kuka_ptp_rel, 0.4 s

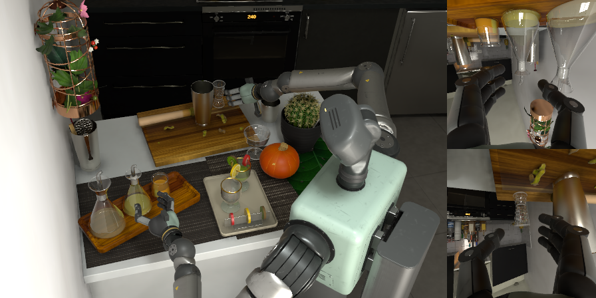R joints 103 68 -123 87 -21 -28 28, 732 -553 157, 79 -28 -54, 33 94 0, 59, tips 0 -39 145, 23 37 146, 0 37 146, -23 37 146. L joints 23 45 -56 114 20 -23 -55, 634 92 144, 90 -43 -9, 44 89 10, 57, tips 0 38 145, 23 -37 147, 0 -37 147, -23 -37 147. Torso joints 873. Base. Camera -203 923 1403, 42 -62 -66, -82 -57 2

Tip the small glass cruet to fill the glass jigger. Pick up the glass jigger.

R: PTP_REL {A1 -7.50, A2 -4.10, A3 3.13, A4 -9.34, A5 6.27, A6 2.94, A7 -1.67}
R: GRIP(59.4)
L: PTP_REL {A1 0.35, A2 -7.27, A3 -1.36, A4 -4.19, A5 6.06, A6 -1.30, A7 -1.64}
L: GRIP(58.1)
